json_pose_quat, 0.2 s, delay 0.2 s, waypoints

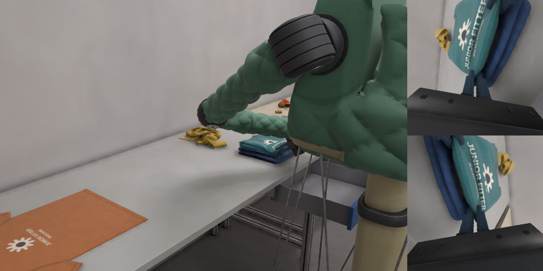R 455 -524 864, 82 9 -56, 56 0 83, 8. L 451 -394 865, 82 -2 -57, -57 -5 -82, 7. Base. Camera -353 1113 1473, 61 -73 -31, -77 -64 0
{"right": {"position": [0.455, -0.524, 0.864], "rotation": [0.302, 0.611, 0.638, 0.360], "gripper": 0.008}, "left": {"position": [0.451, -0.394, 0.865], "rotation": [0.314, -0.638, 0.613, -0.345], "gripper": 0.007}, "base": [0.000, 0.000, 0.000]}

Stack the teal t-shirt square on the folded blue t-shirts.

{"right": {"position": [0.453, -0.524, 0.866], "rotation": [0.303, 0.611, 0.637, 0.360], "gripper": 0.028}, "left": {"position": [0.448, -0.395, 0.865], "rotation": [0.314, -0.638, 0.613, -0.344], "gripper": 0.028}}
